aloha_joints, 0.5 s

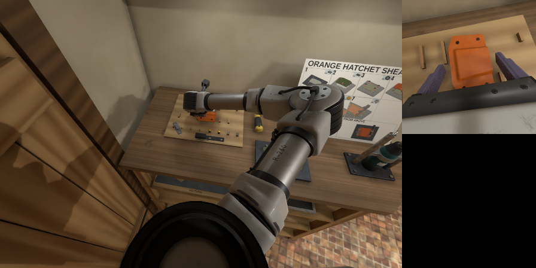R joints 52 98 -115 108 -137 65 90, 842 -84 52, 61 -29 -73, -29 -95 14, 102. Torso joints 656. Base. Camera 244 -7 639, 61 -5 -79, -9 -100 0
[0.903, 1.711, -1.999, 1.883, -2.395, 1.127, 1.564, 0.93, 0.656, 0.000, 0.000, 0.000]

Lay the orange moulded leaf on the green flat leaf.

[0.899, 1.684, -2.018, 1.866, -2.431, 1.118, 1.575, 0.93, 0.656, 0.000, 0.000, 0.000]
